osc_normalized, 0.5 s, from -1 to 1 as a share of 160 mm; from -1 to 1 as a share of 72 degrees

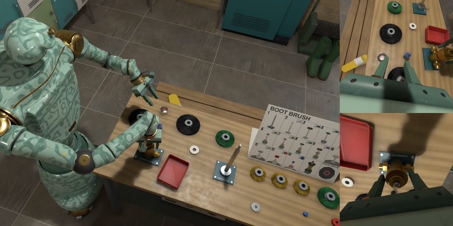R 524 41 872, 0 2 -100, -95 -31 0, 64. L 464 261 931, 63 -10 -77, -16 -99 0, 42. Base. Camera 741 -520 1994, -13 56 -82, 95 31 6

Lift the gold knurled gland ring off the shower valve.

[-0.003, 0.002, -0.002, -0.003, 0.017, -0.784, -0.16, 0.000, 0.000, 0.000, 0.000, 0.000, 0.000, 0.23, 0.000, 0.000, 0.000]
